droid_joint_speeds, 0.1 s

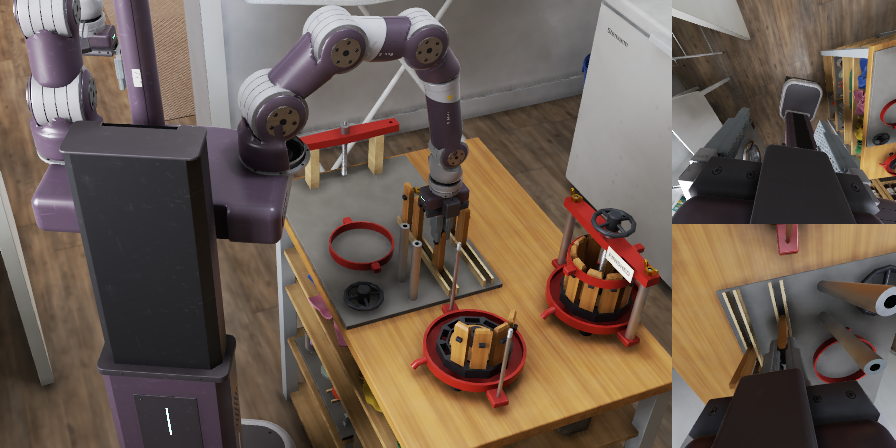R joints 64 47 41 81 0 10 91, 219 -517 125, 0 -1 -100, -43 90 -1, 11. L joints 7 8 15 125 0 32 -8, 346 225 386, 0 0 -100, 0 -100 0, 94. Torso joints 906. Base. Camera -1302 -405 1408, 77 6 -64, 8 -100 1

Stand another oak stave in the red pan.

[0.00, -0.20, 0.00, 0.14, 0.01, 0.06, 0.00, 1.00, 0.01, 0.00, 0.00, 0.00, 0.00, 0.00, -0.01, 0.00, 0.000, 0.000, 0.000, 0.00]
